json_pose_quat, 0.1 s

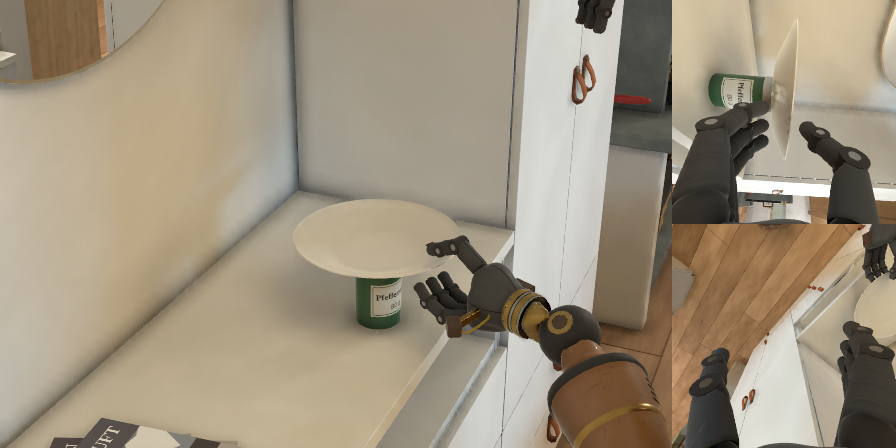R 666 33 1277, 0 0 -100, 0 100 0, 126, tips 0 -75 145, 23 74 147, 0 74 147, -23 74 147. L 595 364 973, 94 34 -1, 1 1 100, 35, tips 0 27 145, 23 -25 147, 0 -25 146, -23 -25 146. Camera -624 941 1732, 84 -30 -46, -34 -94 -2
{"right": {"position": [0.666, 0.033, 1.277], "rotation": [0.000, 0.000, -1.000, 0.000], "gripper": 0.126, "thumb": [0.000, -0.075, 0.145], "index": [0.023, 0.074, 0.147], "middle": [0.000, 0.074, 0.147], "ring": [-0.023, 0.074, 0.147]}, "left": {"position": [0.595, 0.364, 0.973], "rotation": [0.405, 0.407, 0.583, 0.574], "gripper": 0.035, "thumb": [0.000, 0.027, 0.145], "index": [0.023, -0.025, 0.147], "middle": [0.000, -0.025, 0.146], "ring": [-0.023, -0.025, 0.146]}}

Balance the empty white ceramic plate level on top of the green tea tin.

{"left": {"position": [0.568, 0.355, 0.977], "rotation": [0.405, 0.407, 0.583, 0.575], "gripper": 0.036, "thumb": [0.000, 0.028, 0.145], "index": [0.023, -0.026, 0.147], "middle": [0.000, -0.026, 0.146], "ring": [-0.023, -0.026, 0.146]}}
